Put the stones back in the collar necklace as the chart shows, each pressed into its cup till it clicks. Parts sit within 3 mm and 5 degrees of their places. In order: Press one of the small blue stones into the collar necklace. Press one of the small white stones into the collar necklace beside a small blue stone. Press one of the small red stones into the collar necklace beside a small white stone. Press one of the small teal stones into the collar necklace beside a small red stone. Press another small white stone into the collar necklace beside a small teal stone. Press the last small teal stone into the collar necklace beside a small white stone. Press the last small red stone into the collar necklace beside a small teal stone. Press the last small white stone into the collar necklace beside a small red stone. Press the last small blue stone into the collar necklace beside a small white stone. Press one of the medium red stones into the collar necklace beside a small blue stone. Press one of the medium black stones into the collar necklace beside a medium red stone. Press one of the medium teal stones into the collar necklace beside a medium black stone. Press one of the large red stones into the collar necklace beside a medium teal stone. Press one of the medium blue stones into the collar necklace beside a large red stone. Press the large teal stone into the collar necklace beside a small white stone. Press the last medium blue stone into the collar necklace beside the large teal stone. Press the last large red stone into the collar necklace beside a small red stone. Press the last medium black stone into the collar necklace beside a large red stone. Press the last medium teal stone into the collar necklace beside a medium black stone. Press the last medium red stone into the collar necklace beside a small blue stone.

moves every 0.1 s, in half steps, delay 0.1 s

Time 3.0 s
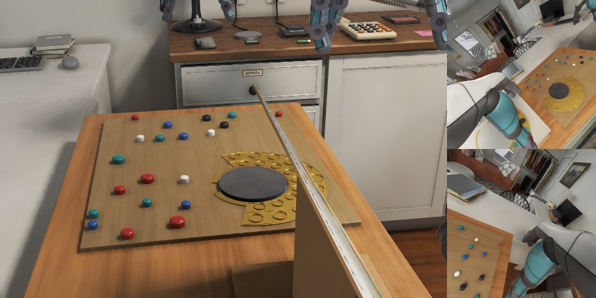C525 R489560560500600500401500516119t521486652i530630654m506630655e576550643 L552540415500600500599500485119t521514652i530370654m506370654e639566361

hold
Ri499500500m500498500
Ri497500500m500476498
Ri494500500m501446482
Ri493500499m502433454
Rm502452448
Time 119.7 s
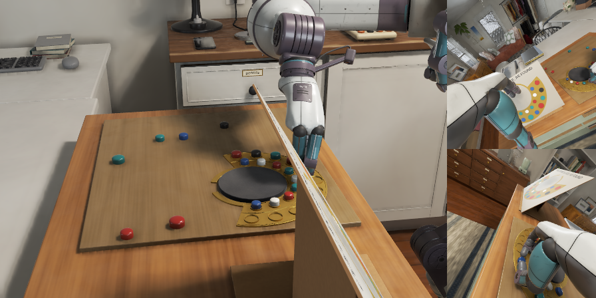C525 R539616475500600500486499401005t524539634i527572636m509555579e538571615 L574540384500600500599500512119t521514652i530370654m506370654e673567355

R498474499
R474464504500502500500t500498500i500502500
R448466509500504500500t500496500i499507500m500499506
R417476516500506500500t500494499i499509499m500500507
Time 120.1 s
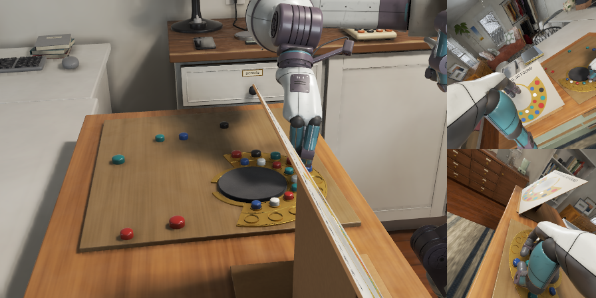C525 R536611475500600500485500401007t524537634i527573636m509555579e538569615 L575540383500600500599500512119t521514652i530370654m506370654e673567355

R400490519500506500500t500492499i498511499m500500507e503496511
R389496523500506500500t500491501i499509499m500500507e502498507
R389498523500506500500t500495500m500500506e500500500
R389500521500506500500t500499500m500499505e499506496
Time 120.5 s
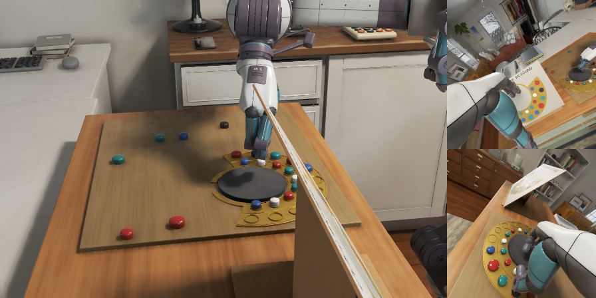C525 R516609479500600500481500402022t524528634i525586635m509555589e538568616 L574540384500600500599500512119t521514652i530370654m506370654e673567355

R389500521499506502500m500500503e497506489
R389500521499506502500e497504489
R391500521501508502500t500501500
R391500521501508502500
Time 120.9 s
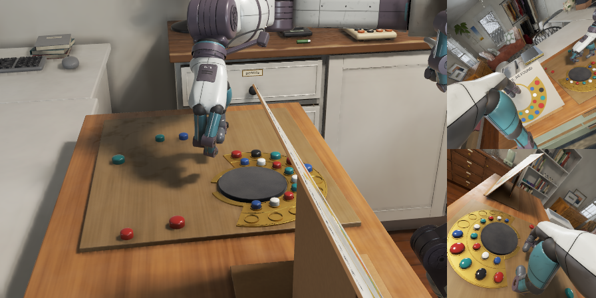C525 R494609484501600499477500403022t524528633i525587635m509555592e538569615 L574540384500600500599500512119t521514652i530370654m506370654e673567355

R389498521499506502500
R389500521499506502500e492498469
R389500521499506502500
R389500521501508502500
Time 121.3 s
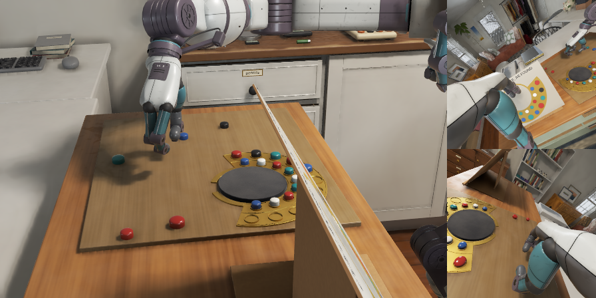C525 R472609488501600500473500404022t524529633i525587635m509555593e536570609 L574540384500600500599500512119t521514652i530370654m506370654e673566355

R391502521501506502500
R407504517501506502500e490496450
R426508514e494496459
R454514509e496498474
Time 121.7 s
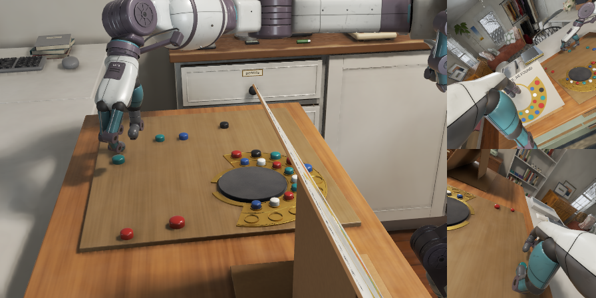C525 R452610492501600500469500405022t524529633i525587635m509555593e534570599 L574540383500600500599500512119t521514652i530370654m506370654e673566355

R481520503499502502500
R496518501
R500512500
hold
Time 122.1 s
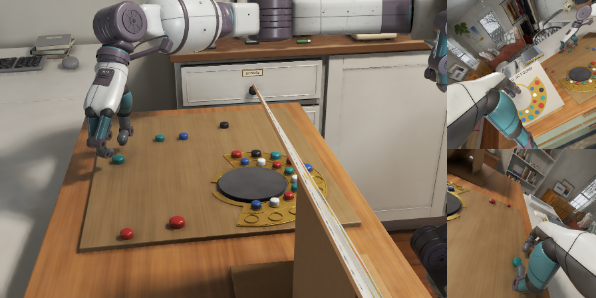C525 R448613493500600500469500405022t524529633i525587635m509555593e533571595 L574540384500600500599500512119t521514652i530370654m506370654e673567355

hold
hold
R505514497t500502500i500498500
R508528494t500505500i500495500
R506530493
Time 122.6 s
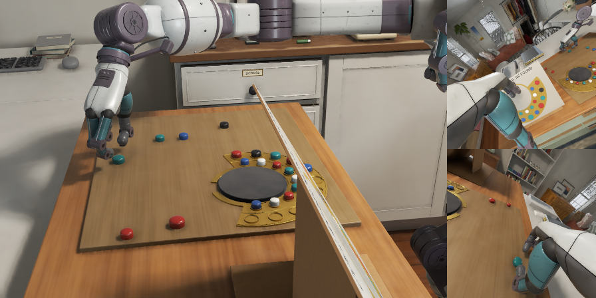C525 R448614492500600500468500405021t524529633i525587635m509555593e533572595 L574540383500600500599500512119t521514652i530370654m506370654e673567355

R501516498i500495500
R500506500t500502500i500495500
Ri500495500
Rt500502500i501495500
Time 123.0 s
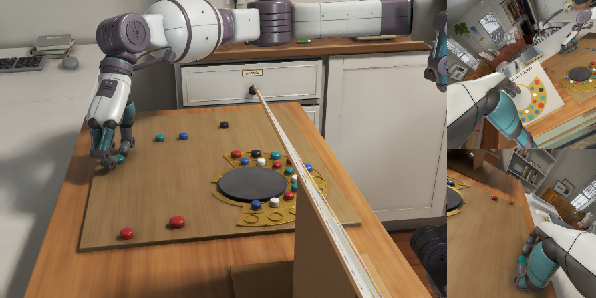C525 R449618492500600500468500405013t524534633i526580635m509555593e534574596 L574540383500600500599500512119t521514652i530370654m506370654e673567355

Rt500503500i501495500
Rt500504500i501495500
Rt500504500i500495500
Rt500500499i500499499
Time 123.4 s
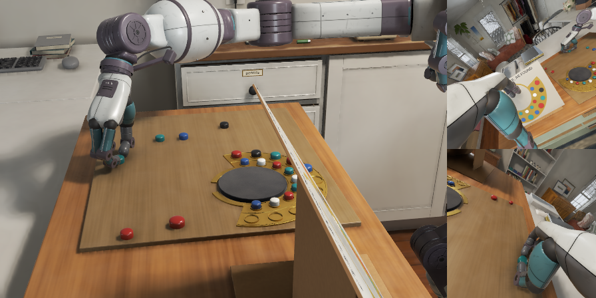C525 R449618492500600500468500405008t524536634i527575636m509555593e534574596 L574540384500600500599500512119t521514652i530370654m506370654e673567355

Rt500503498i500497498m500500497
R498494499t501504497i501496497m500499496
R502480499
R524466494t501506498i501494498m500500496
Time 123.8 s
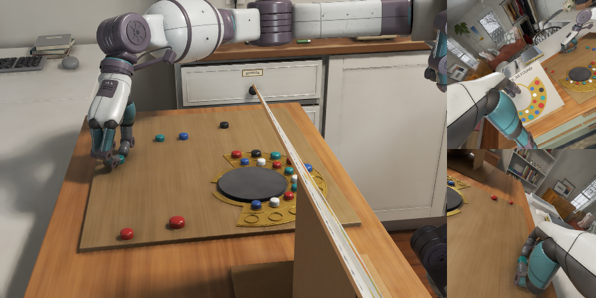C525 R449618492500600500468500405008t524536633i527575635m509554590e534574596 L574540384500600500599500512119t521514652i530370654m506370654e673567355

R551462486500502500500m500500496
R580470477m500500496e509480546
R600484472500502500500m500500496e510482550
R611496471500502500500e510488548
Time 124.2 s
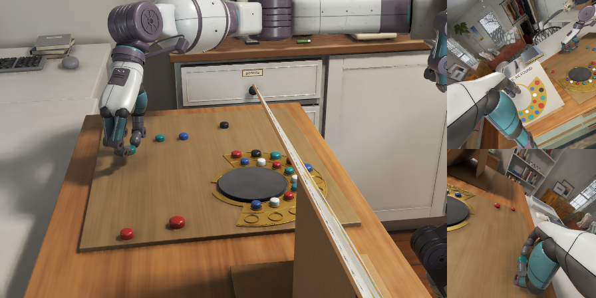C525 R458611489500600500467500405008t524536633i527575636m509554585e534571601 L574540384500600500599500512119t521514652i530370654m506370654e673567355

R616502468501504498500i501494497m500500496e510494542
R614500468e507492529
R614500468501502498500m500501497e508490527
R614498468499502498500e504490516
